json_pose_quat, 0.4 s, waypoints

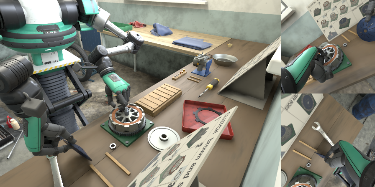R 523 -138 91, 8 66 -74, -1 -75 -67, 0, tips 16 42 123, 17 54 124, 7 45 63, -10 43 56, -22 42 51. L 469 74 51, 17 -11 -98, -98 -1 -17, 12, tips 17 -28 107, 17 -66 108, 6 -43 71, -10 -40 63, -22 -40 56. Base. Camera 858 -232 436, -56 63 -54, 75 67 0
{"right": {"position": [0.523, -0.138, 0.091], "rotation": [0.357, -0.933, 0.017, -0.034], "gripper": 0.000, "thumb": [0.016, 0.042, 0.123], "index": [0.017, 0.054, 0.124], "middle": [0.007, 0.045, 0.063], "ring": [-0.010, 0.043, 0.056], "little": [-0.022, 0.042, 0.051]}, "left": {"position": [0.469, 0.074, 0.051], "rotation": [0.023, -0.702, 0.704, -0.100], "gripper": 0.012, "thumb": [0.017, -0.028, 0.107], "index": [0.017, -0.066, 0.108], "middle": [0.006, -0.043, 0.071], "ring": [-0.010, -0.040, 0.063], "little": [-0.022, -0.040, 0.056]}, "base": [0.000, 0.000, 0.000]}

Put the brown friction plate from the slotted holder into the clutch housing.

{"right": {"position": [0.524, -0.137, 0.089], "rotation": [0.359, -0.933, 0.018, -0.034], "thumb": [0.017, 0.049, 0.121], "index": [0.018, 0.048, 0.122], "little": [-0.021, 0.041, 0.051]}, "left": {"position": [0.468, 0.074, 0.058], "rotation": [0.024, -0.702, 0.704, -0.100], "thumb": [0.017, -0.027, 0.107], "index": [0.018, -0.066, 0.107], "middle": [0.006, -0.043, 0.074], "ring": [-0.010, -0.040, 0.065], "little": [-0.022, -0.040, 0.058]}}
